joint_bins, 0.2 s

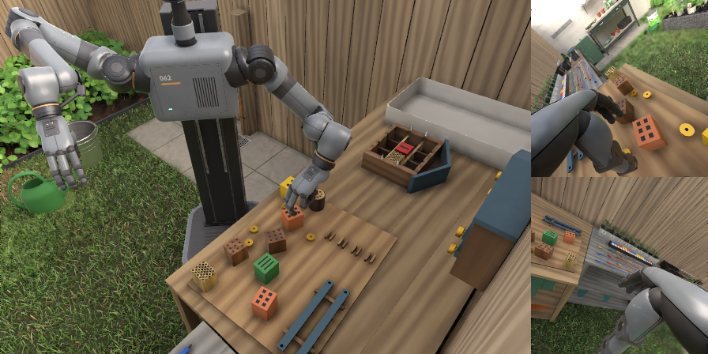R joints 51 126 -33 143 109 -46 28, 451 -260 324, 0 1 -100, 94 34 1, 96, tips 17 -13 122, 29 106 123, 6 107 125, -18 107 121. L joints -4 40 16 128 73 -94 -31, 440 324 127, -1 1 -100, -59 81 1, 66, tips 16 -5 124, 27 -88 125, 6 -88 125, -13 -40 67. Torso joints 630. Base. Camera 1196 232 946, -73 -1 -68, 3 100 -5

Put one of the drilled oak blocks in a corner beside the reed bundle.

128 128 128 128 128 128 128 255 128 128 128 128 128 128 128 128 128 128 128 128 155 129 104 113 132 124 117 175 128 128 128 128 128 128 128 128 128 128 128 128 128 128 128 128
